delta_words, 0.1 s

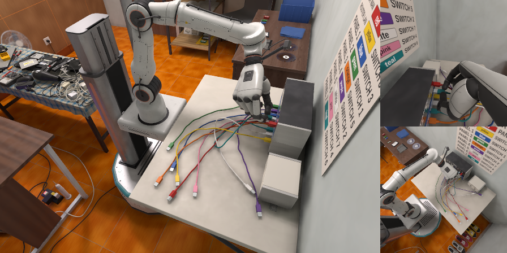R 243 579 571, 39 86 -31, -56 -5 -83, 0, tips 24 52 155, 27 81 157, 9 64 89, -14 61 79, -31 60 72. Base. Camera 698, -4 73 68, 100 5 0

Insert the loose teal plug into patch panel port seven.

R right 2 near 1 tipaway 0t502513494i502487493m500500500r500500500l501500500 B500500500
